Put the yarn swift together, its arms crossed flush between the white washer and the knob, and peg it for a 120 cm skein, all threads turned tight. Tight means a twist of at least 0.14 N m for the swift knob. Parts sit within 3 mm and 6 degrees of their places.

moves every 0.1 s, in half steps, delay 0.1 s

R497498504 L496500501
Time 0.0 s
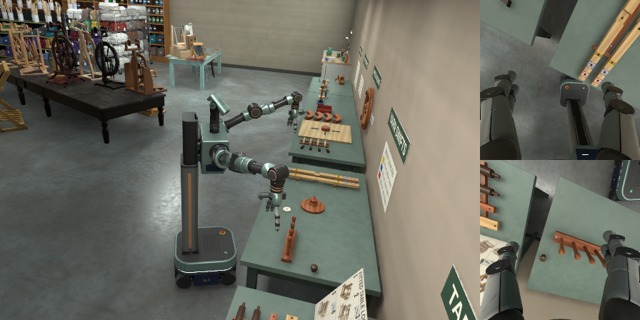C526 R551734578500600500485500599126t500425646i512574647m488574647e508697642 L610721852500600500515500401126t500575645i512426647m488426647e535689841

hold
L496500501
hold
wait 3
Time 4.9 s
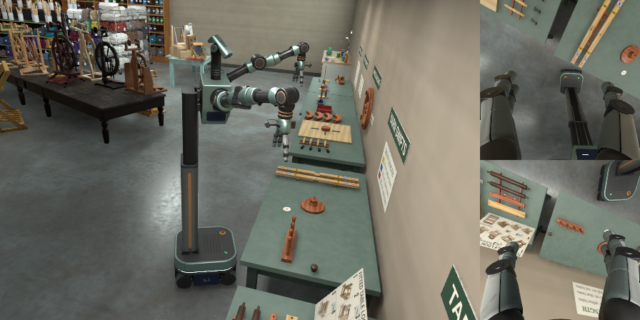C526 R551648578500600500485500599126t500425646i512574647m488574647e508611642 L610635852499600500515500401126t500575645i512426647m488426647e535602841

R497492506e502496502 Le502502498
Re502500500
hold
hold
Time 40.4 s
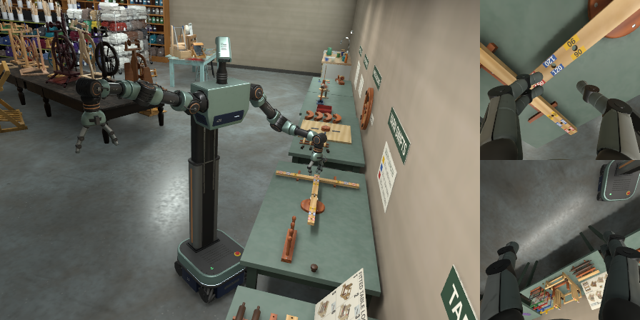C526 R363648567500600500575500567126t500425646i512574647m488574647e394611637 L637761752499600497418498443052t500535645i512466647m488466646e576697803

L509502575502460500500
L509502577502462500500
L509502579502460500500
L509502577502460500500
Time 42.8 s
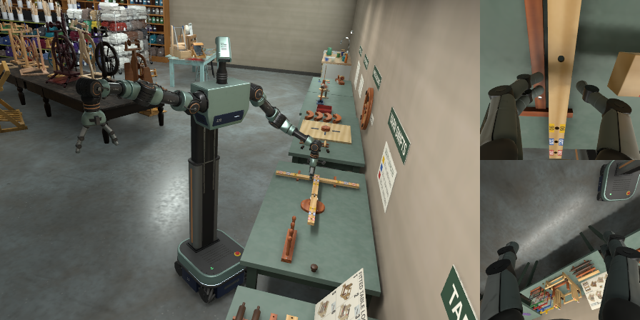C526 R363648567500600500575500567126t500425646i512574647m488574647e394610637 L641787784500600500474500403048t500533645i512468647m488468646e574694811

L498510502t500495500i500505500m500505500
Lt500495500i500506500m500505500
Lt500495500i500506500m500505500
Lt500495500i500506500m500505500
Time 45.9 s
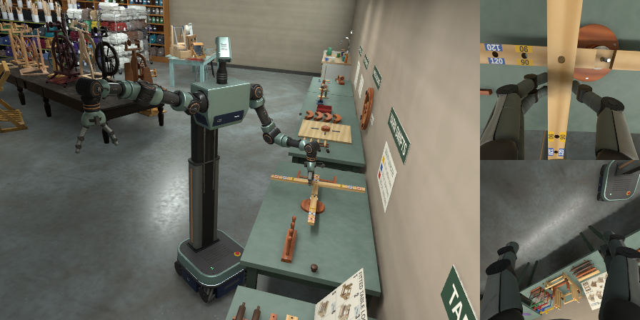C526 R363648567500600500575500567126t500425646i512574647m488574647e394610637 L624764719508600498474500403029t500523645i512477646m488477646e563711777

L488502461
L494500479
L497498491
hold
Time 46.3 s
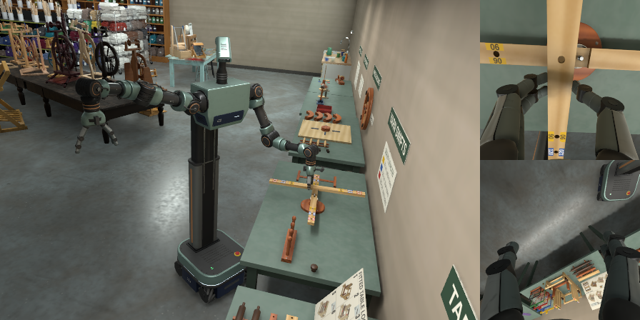C526 R363648567500600500575500567126t500425646i512574647m488574647e394610637 L621764709508600498474500403029t500523645i512477646m488477646e561711768

hold
hold
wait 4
L498498498500500500500
L496500489
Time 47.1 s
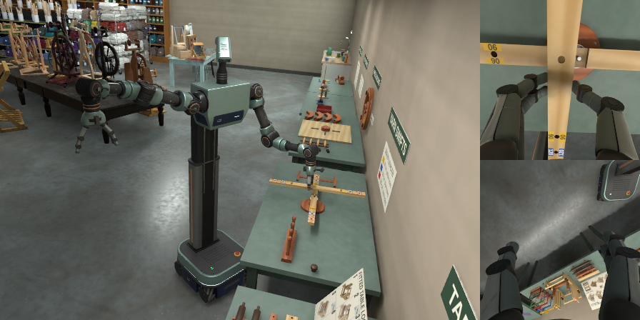C526 R363648567500600500575500567126t500425646i512574647m488574647e394610637 L621764709508600498474500403029t500523645i512477646m488477646e560711768

L492502476500500502500
L491504470
L493506472500500502500
L493510483
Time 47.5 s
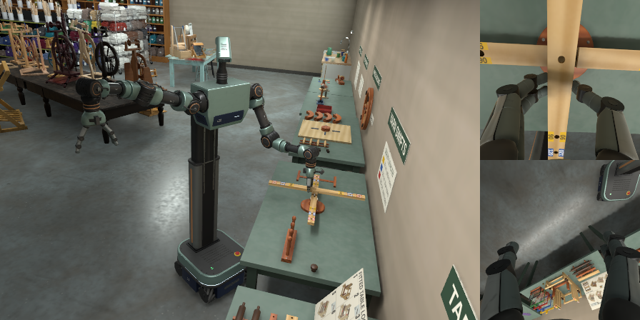C526 R363648567500600500575500567126t500425646i512574647m488574647e394610637 L620766704507600498474500403029t500523645i512477646m488477646e560711763

L497510493
L498510500
L500510502
L499512504
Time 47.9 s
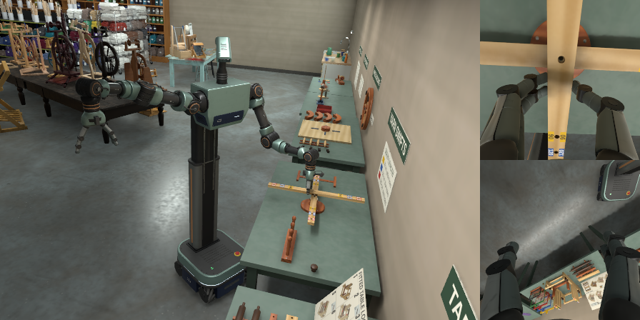C526 R363648567500600500575500567126t500425646i512574647m488574647e394610637 L619768702506600498474500403029t500523645i512477646m488477646e559711760

L500508502
L500506502
L500502502
L499500504
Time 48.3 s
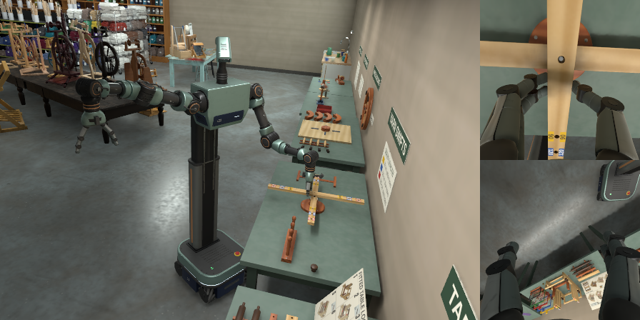C526 R363648567500600500575500567126t500425646i512574647m488574647e394610637 L619771702506600498474500403029t500523645i512477646m488477646e559711760

hold
hold
hold
L500504502
L500512502
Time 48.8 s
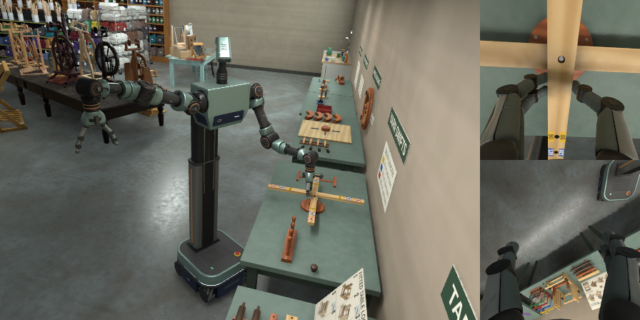C526 R363648567500600500575500567126t500425646i512574647m488574647e394610637 L619771702506600498474500403029t500523645i512477646m488477646e559711760

L500516502
L499514504
L500508502
L500506502
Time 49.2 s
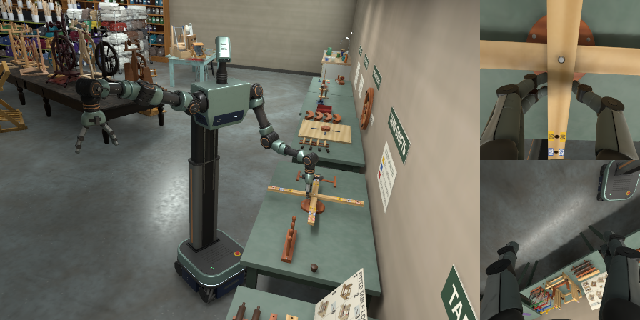C526 R363648567500600500575500567126t500425646i512574647m488574647e394610637 L619774702506600498474500403029t500523645i512477646m488477646e559711759

hold
L501500504
hold
hold
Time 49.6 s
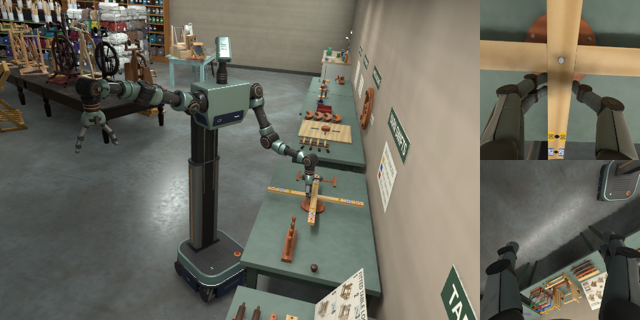C526 R363648567500600500575500567126t500425646i512574647m488574647e394610637 L619776702506600498474500403029t500523645i512477646m488477646e559711759

hold
hold
L500500502t500477491i500520494m500518494
Lt500492498i500507499m500507499
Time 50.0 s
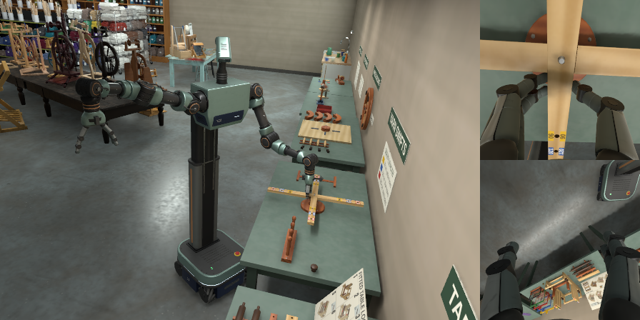C526 R363648567500600500575500567126t500425646i512574647m488574647e394610637 L619776702506600498474500403029t500523645i512477646m488477646e559711759

Lt500501500i500499500m500499500
Lt500502500i500498500m500498500
Lt500503500i500497500m500497500
Lt500503500i500496500m500496500
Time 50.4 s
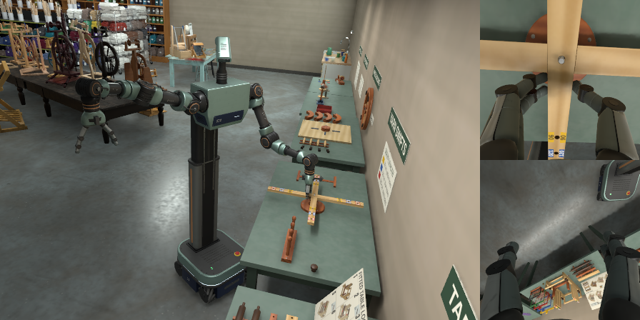C526 R363648567500600500575500567126t500425646i512574647m488574647e394610637 L619776702507600498474500403034t500526645i512474647m488474646e559711759

Lt500509500i500492500m500492500
L499498504t500507500
Lt500505500
hold
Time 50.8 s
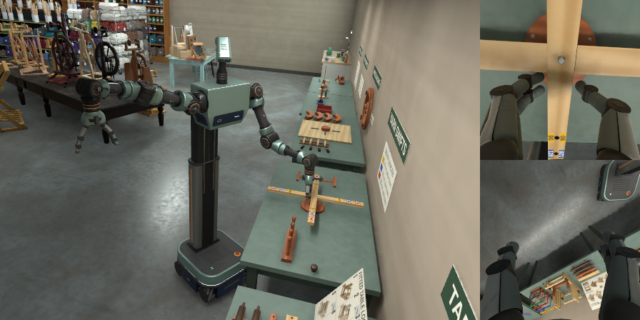C526 R363648567500600500575500567126t500425646i512574647m488574647e394610637 L619776702507600498474500403050t500534645i512467647m488467646e559711759

hold
L502490502
L502480502
L500466502
L499456504502500502500
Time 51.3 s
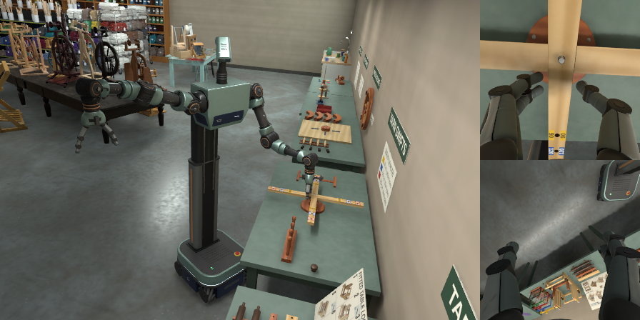C526 R363648567500600500575500567126t500425646i512574647m488574647e394610637 L619774702507600498474500403051t500534645i512466647m488466646e559711760

L500448502503500507500
L502448500502500511500
L502458502503500509500
L502474502501500506500
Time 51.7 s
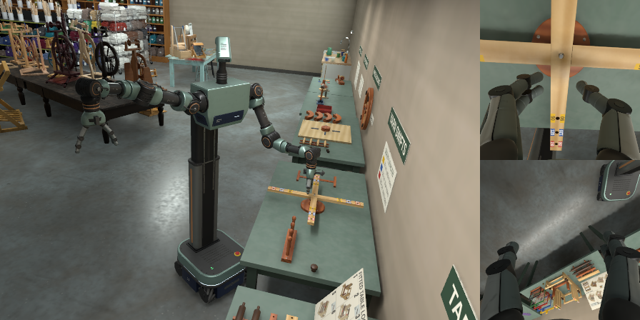C526 R363648567500600500575500567126t500425646i512574647m488574647e394610637 L619764702503600499474500403051t500534645i512466647m488466646e561709759

L499488504
hold
L499498504
hold
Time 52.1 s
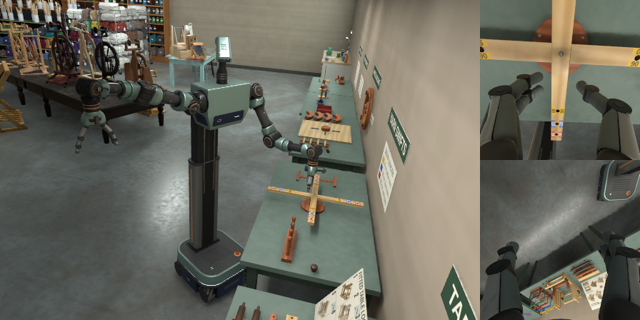C526 R363648567500600500575500567126t500425646i512574647m488574647e394610637 L619761702500600500474500403051t500534645i512466647m488466646e563709759

hold
B505498497
B514495491
B525492484
B534488478
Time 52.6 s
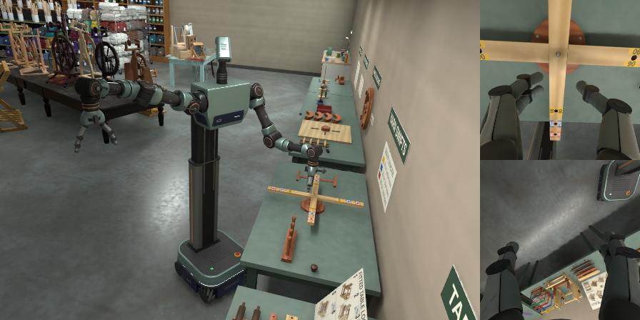C526 R362647567500600500575500566126t500425646i512574647m488574647e394610636 L619760699500600499473499404051t500534645i512466647m488466646e564708755

B542485472
B549482467
B555480464
B559478461
